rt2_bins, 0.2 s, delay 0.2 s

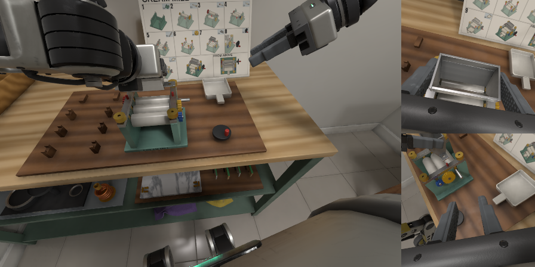R 398 -249 1019, 44 63 -65, 82 -57 0, 31. L 479 -7 981, 79 -17 -59, -21 -98 0, 87. Base. Head -19 50. Camera 113 -25 1166, 61 -21 -77, -32 -95 0

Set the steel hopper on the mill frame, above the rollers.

0 128 128 128 128 128 128 182 128 128 128 128 128 128 76 128 128 128 128 128
